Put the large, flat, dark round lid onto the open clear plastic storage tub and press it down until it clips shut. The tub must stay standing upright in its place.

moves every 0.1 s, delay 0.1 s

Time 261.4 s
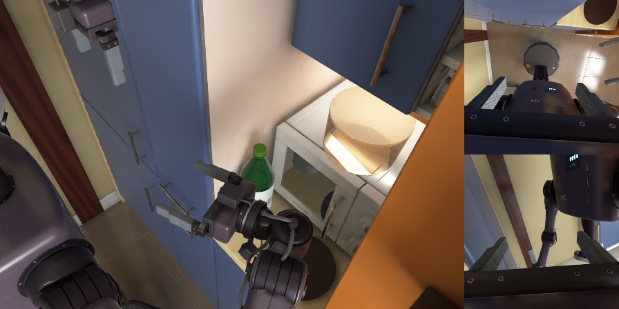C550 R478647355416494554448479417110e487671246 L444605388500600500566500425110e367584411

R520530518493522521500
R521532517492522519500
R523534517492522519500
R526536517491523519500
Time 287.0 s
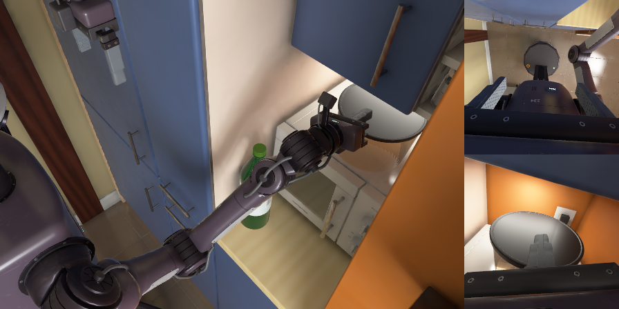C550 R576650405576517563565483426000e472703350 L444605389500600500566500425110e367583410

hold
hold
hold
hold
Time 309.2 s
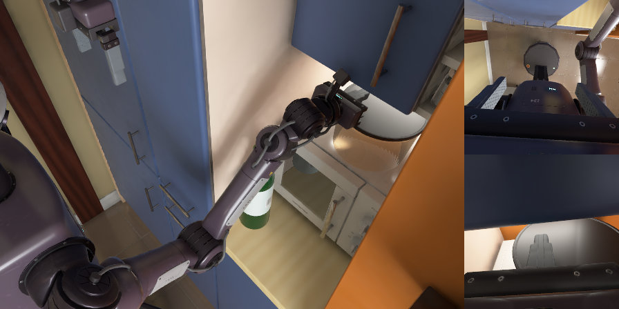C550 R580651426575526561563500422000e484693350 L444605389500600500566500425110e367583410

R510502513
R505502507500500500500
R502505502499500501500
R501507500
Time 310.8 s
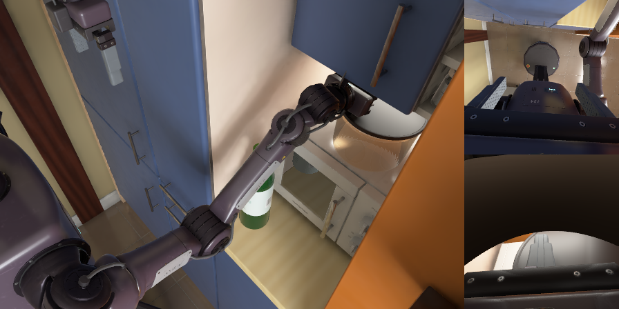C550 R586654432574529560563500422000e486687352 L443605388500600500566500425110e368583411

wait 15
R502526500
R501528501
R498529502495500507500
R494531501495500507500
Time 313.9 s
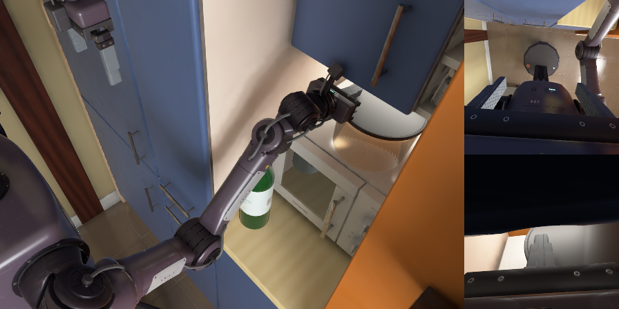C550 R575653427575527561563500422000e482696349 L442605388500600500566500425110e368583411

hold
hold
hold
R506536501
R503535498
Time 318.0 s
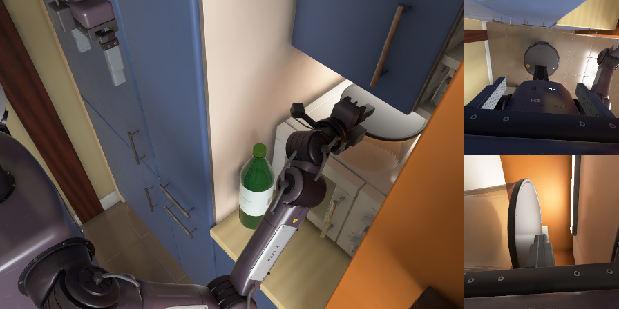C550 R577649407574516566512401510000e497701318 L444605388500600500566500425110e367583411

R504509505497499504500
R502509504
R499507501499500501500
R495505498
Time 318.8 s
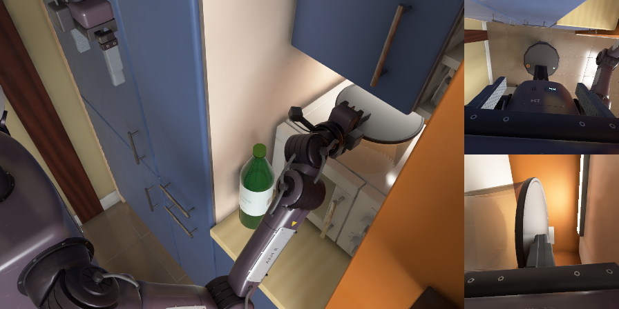C550 R574653406573519566514402513000e495703317 L443605388500600500566500425110e367583410

R486504491
R490497494500500501500
R494491497500500500500
R496491499
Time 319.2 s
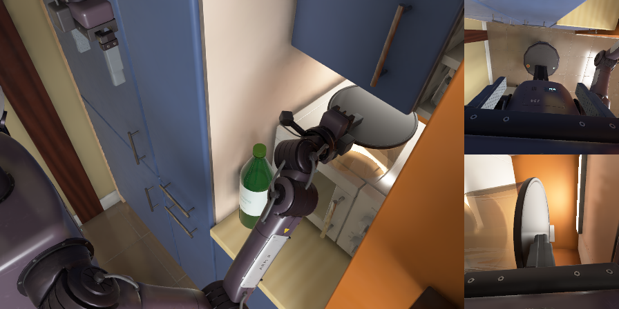C550 R570651403573519566514402512000e494704317 L444605388500600500566500425110e367583411

hold
R498498499
R498498499
hold
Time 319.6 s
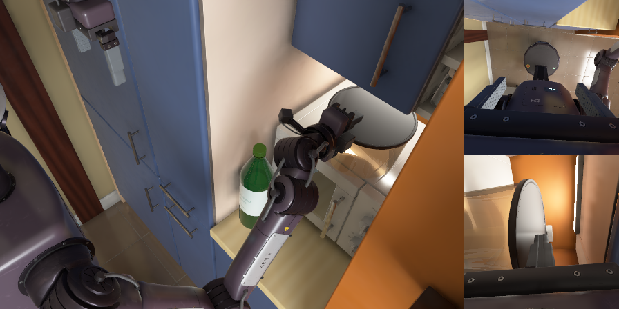C550 R570650403573519566514402513000e494704318 L444605388500600500566500425110e367583410

hold
R490498490502499498500
R481498479504498496500e486518487
R478499472506498494500e482522481
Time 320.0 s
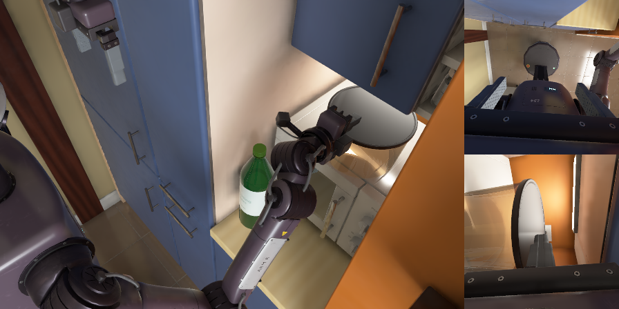C550 R566650399572515568511401510000e491708315 L444605389500600500566500425110e367583411

R479500471506498493520e480522476
R484506478505498494500
R490511488505499495500
R497512497504499497500
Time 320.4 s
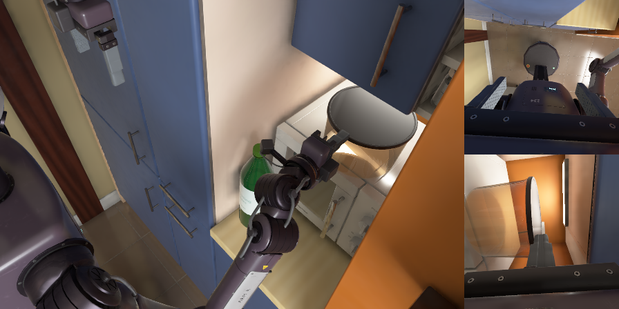C550 R559653389571503570502400502000e482717305 L443605388500600500566500425110e367583410

R501510503502499498500
R504506506
R505502507
R504499506
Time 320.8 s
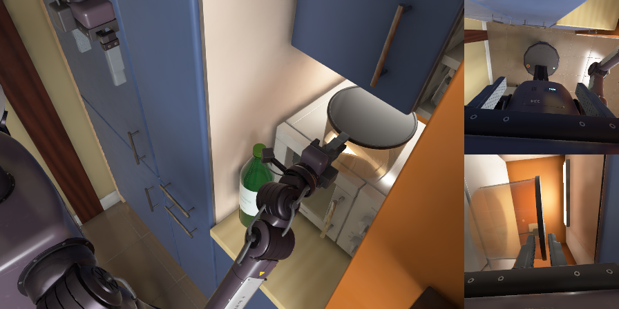C550 R562656391571500571500400500020e481718303 L444605388500600500566500425110e367583411

R503499505
R502498504
R501499503
R500499501
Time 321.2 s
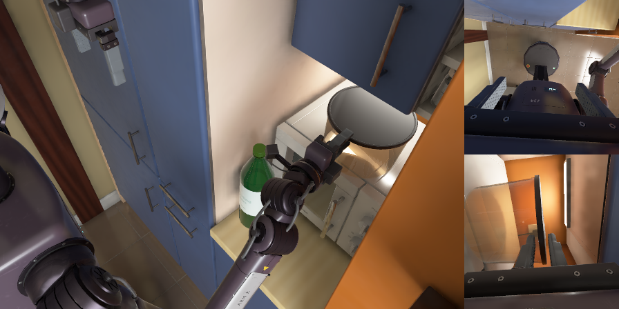C550 R564656393571500571500400500020e482717304 L444605388500600500566500425110e367583410

hold
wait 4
R498498501
hold
hold
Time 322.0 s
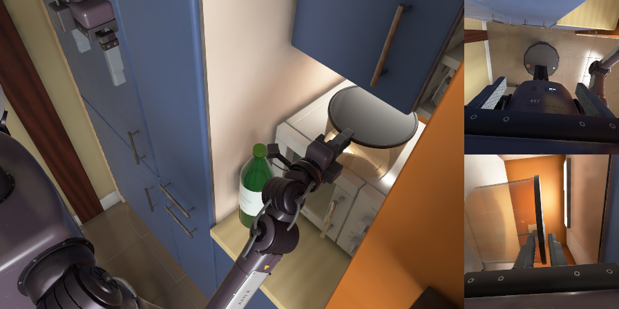C550 R564656393571500571501400500020e483717304 L444605388500600500566500425110e367583410

hold
R498499500500500500487
hold
hold
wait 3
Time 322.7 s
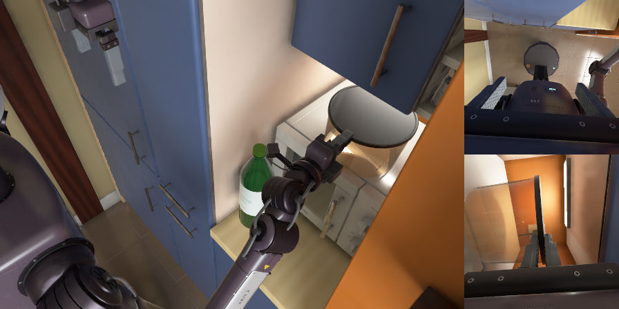C550 R564656394571500571501400500009e482717305 L444605388500600500566500425110e367583410

R498497499500500499497
R498493499
R498490500500501500500
R499489501499501501500
R501491503499500502500
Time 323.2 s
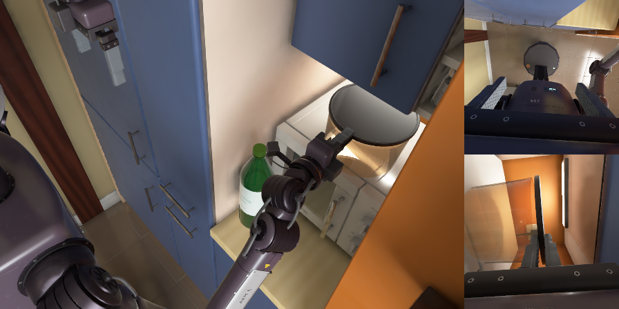C550 R564653393571500570500400500009e484715306 L444605388500600500566500425110e367583410

R502494505499501502500
R500497506498504501500
R497498506499507501500
R495497505500508501500
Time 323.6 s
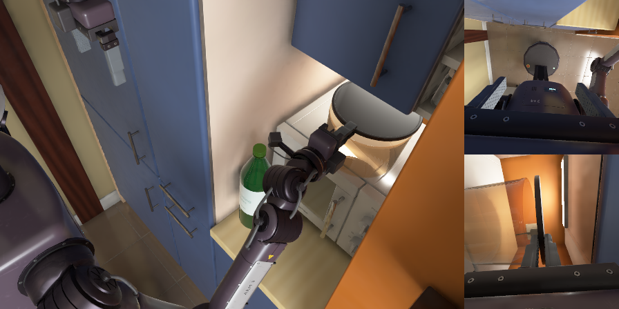C550 R565651396574504567503400502009e487713308 L444605388500600500566500425110e367583410

R494498505499508500500
R495500503499506500500
hold
R498499500500501500500
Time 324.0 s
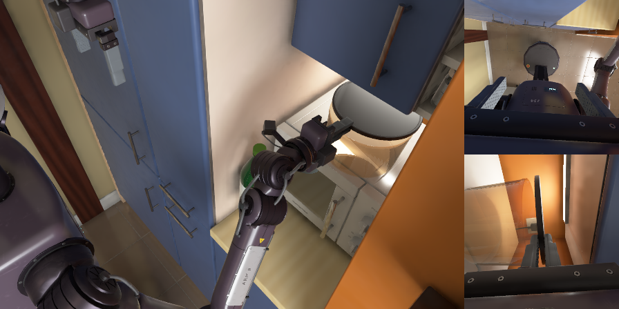C550 R563651398580505559504400503009e490711306 L444605388500600500566500425110e367583410

hold
hold
hold
R498500500499500502500
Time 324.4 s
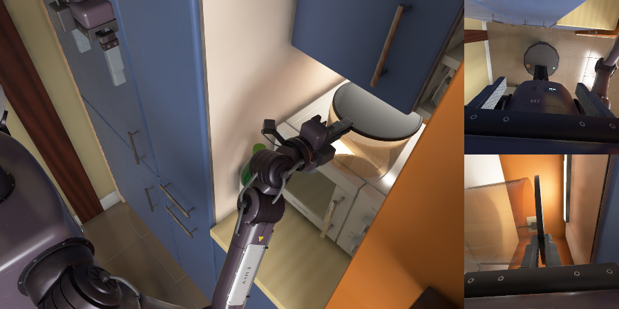C550 R563651398581505559504400503009e490710306 L444605388500600500566500425110e367583410

R498501500498500503500
R497501499498500502500
R497502498498500502500
R496502497
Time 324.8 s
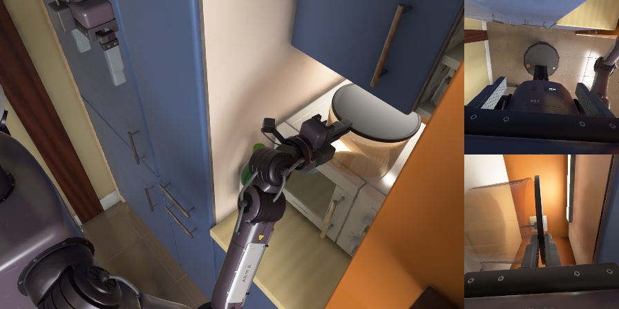C550 R563652397580510558508401506009e490711308 L444605388500600500566500425110e367583410

R494500497
R494500497501500499500
R495500498
R496500499
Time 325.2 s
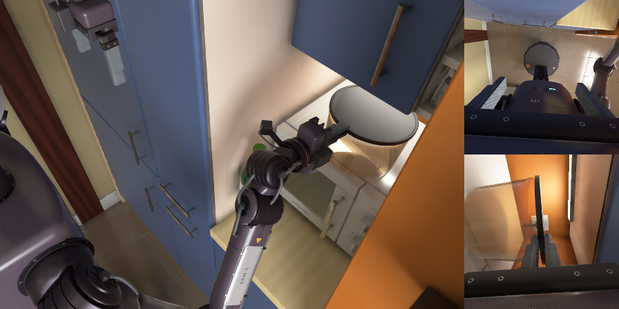C550 R561653396580509559508400505009e489711306 L444605388500600500566500425110e367583410

R497500499500500499506
R497499499
R497497499
hold
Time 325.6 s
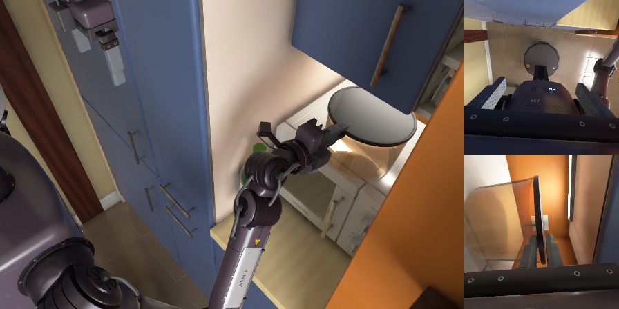C550 R561653396581509559507400505015e489712305 L444605388500600500566500425110e367583411

R498498499
R496498498
R494498497
R493498495
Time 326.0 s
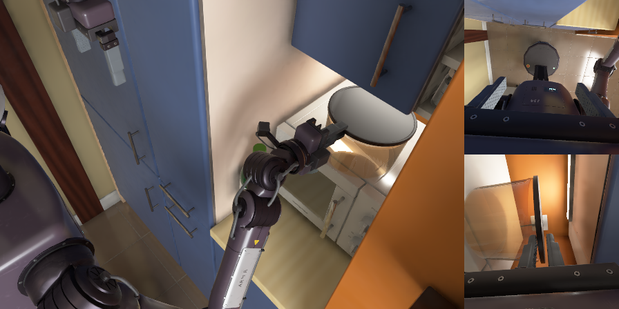C550 R560652395581509559507400505015e489712305 L444605388500600500566500425110e367583411

R492497495
R494497497
hold
hold
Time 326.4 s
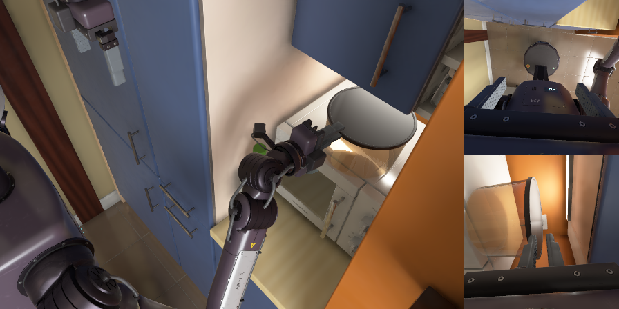C550 R558652394581509559507400505015e488712305 L444605388500600500566500425110e367583411

hold
hold
R502493502499500501485
R507489506498500503500
R514492512498500503500
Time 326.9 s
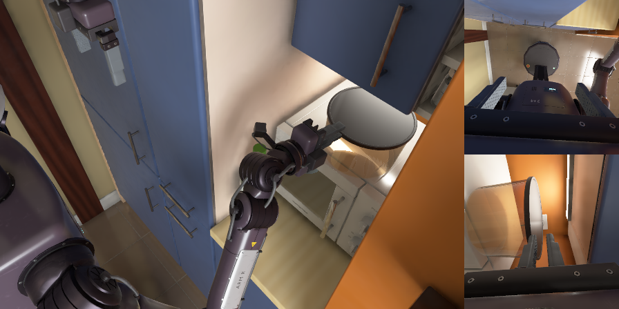C550 R559650394580510558509401506015e489711310 L444605388500600500566500425110e367583410

R520498517498500502500
R524501519498500502500e508488519
R525502519499500503500e508487520
R521503517499500503500
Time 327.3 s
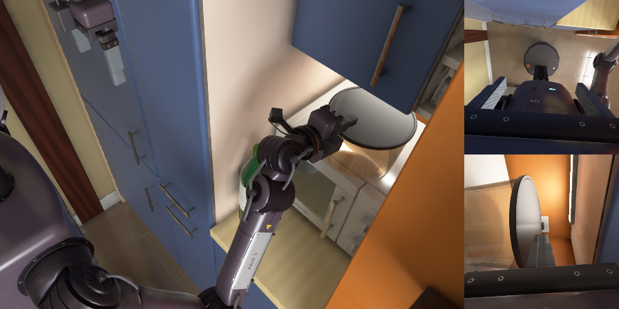C550 R569650402580516558513401509000e493705318 L444605388500600500566500425110e367583410

R516503513498500502500
R508501507
hold
hold
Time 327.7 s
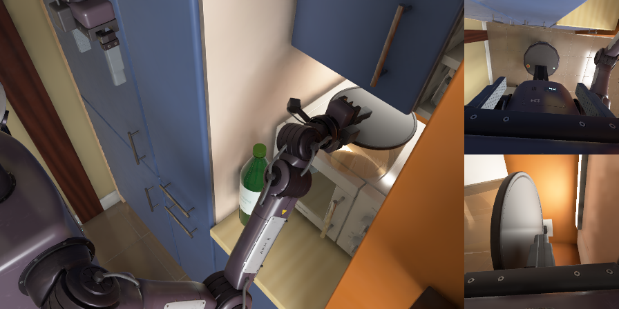C550 R576651407579519558516402511000e495702321 L444605388500600500566500425110e367583410

hold
hold
R499500499
hold
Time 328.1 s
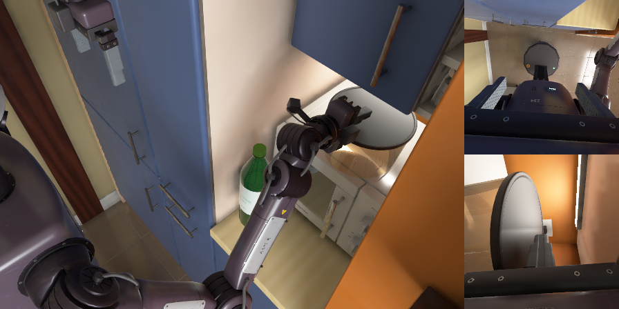C550 R576651407579519558516402511000e495703321 L444605388500600500566500425110e367583411

hold
hold
hold
R498501500
R498504500
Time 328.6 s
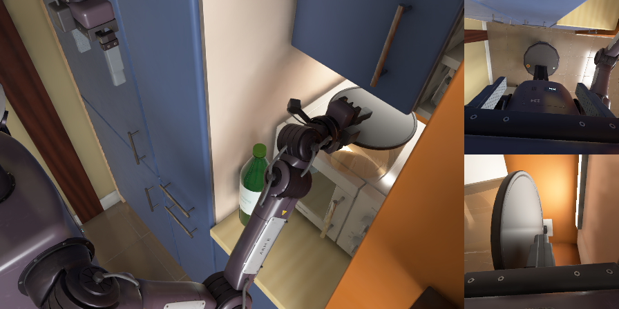C550 R576652407579519558516402511000e495703320 L444605388500600500566500425110e367583410

R498505499
R498504499
R498504499
R498504499
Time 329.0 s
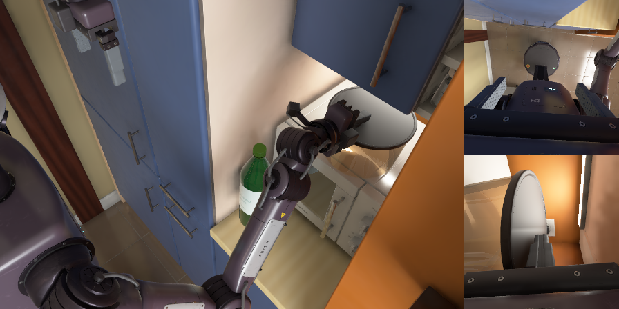C550 R576654407579519558515402511000e494704319 L444605388500600500566500425110e367583411

R498506499
R498508500
R499511500
R499513500
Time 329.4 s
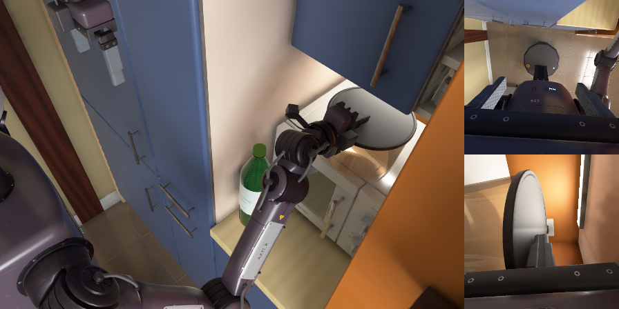C550 R576654406580517558514401509000e494704318 L443605388500600500566500425110e367583411

R499515501
R499517501
R500519501
R500500500500500500500
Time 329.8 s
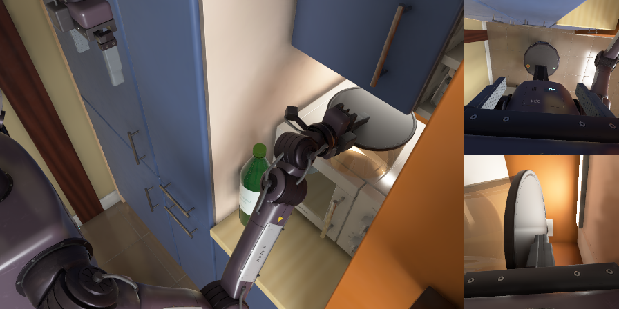C550 R575654406580515558513401508000e494705317 L443605388500600500566500425110e368583411

hold
hold
hold
hold
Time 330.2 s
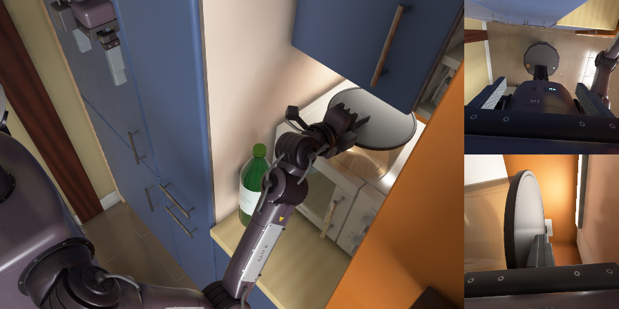C550 R576654407580515558512401508000e494705317 L444605389500600500566500425110e368584411

hold
hold
R498493498500500498500
R495485496501500496500
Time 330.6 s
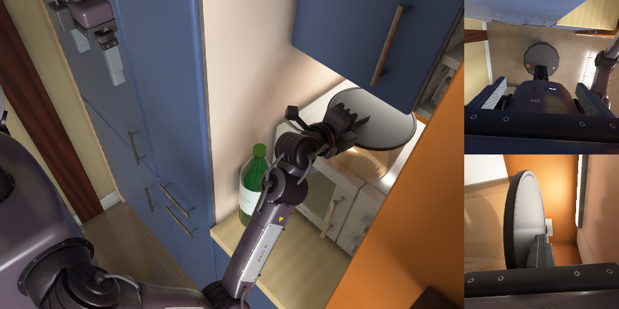C550 R576653406580514558511401508000e494705316 L444605388500600500566500425110e367583411

R485485489503500495500
R474491482503500496500
R467494477502500498500
R464496474501500499500e487514482
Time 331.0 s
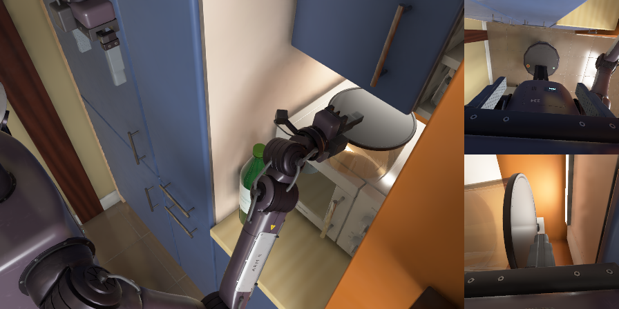C550 R566649399581507559506400504000e492708309 L444605388500600500566500425110e367583411

R463498474501500499500e485515482
R463498475501500499540e485514483
R463498474500500499540e485513484
R463498474500500499540e484512484
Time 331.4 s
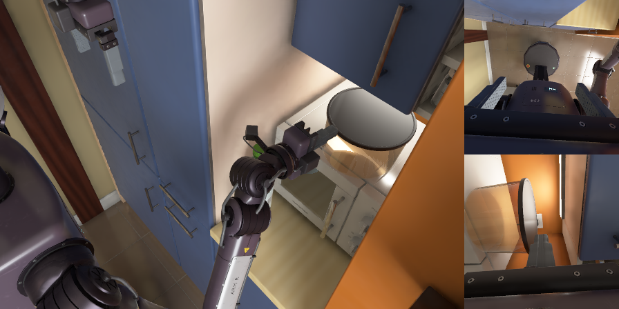C550 R550648387581505559504400503000e485715301 L444605388500600500566500425110e367583411

R463498473500501500540e482512485
R466498475500501500540e482511488
R478499485500500499540e489507493
R492499495500500500540e498502498
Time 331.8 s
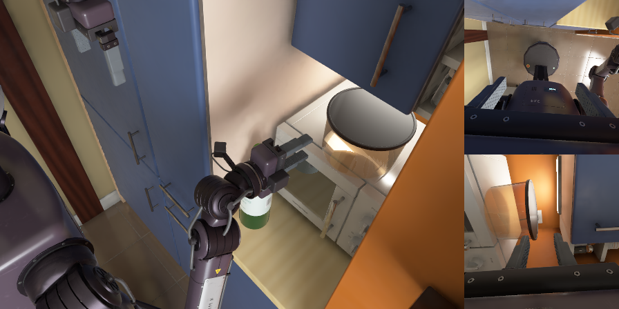C550 R536648378581504559503400503052e477720296 L443605388500600500566500425110e367583411

R500500500500500500540
R501500501500500500540
R499500500500500500529
hold
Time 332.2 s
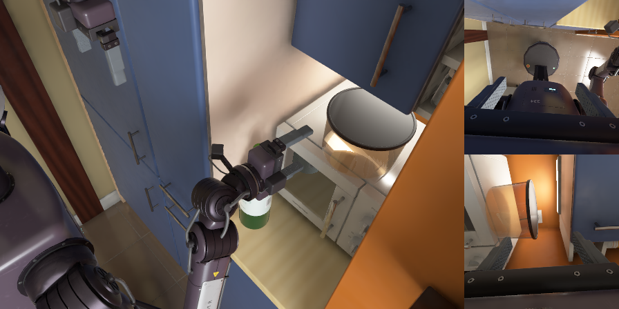C550 R537648378581504559503400503110e478719296 L444605389500600500566500425110e368583411

hold
hold
hold
hold
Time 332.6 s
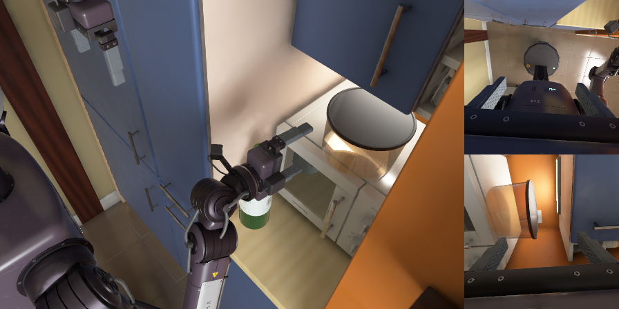C550 R536648378581504559503400503110e477719296 L444605388500600500566500425110e367583411

hold
hold
hold
hold
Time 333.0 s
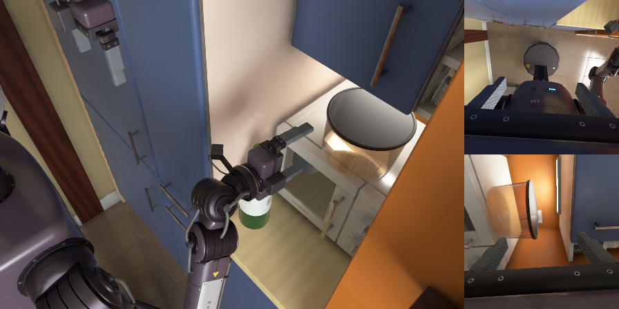C550 R537648378581504559503400503110e478719296 L444605388500600500566500425110e368583411

hold
hold
hold
hold
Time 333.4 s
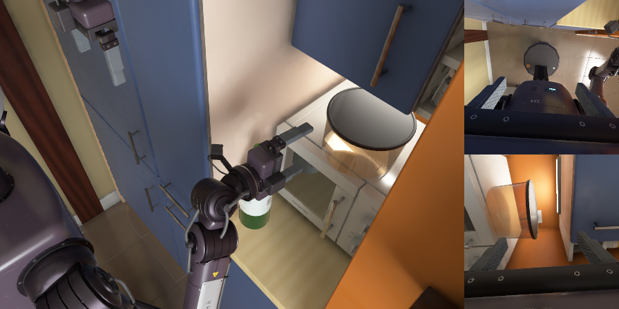C550 R537648378581504559503400503110e478719296 L444605388500600500566500425110e367583411

hold
hold
hold
hold
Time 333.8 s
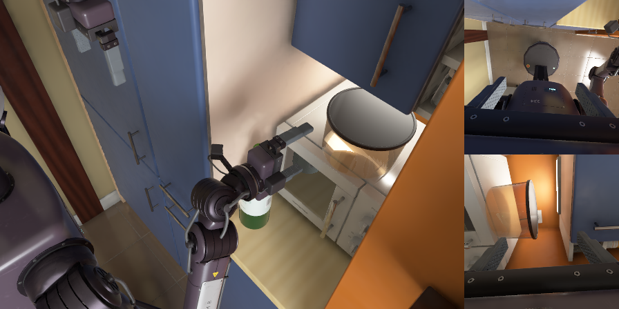C550 R537648378581504559503400503110e478719296 L444605388500600500566500425110e367583411

done
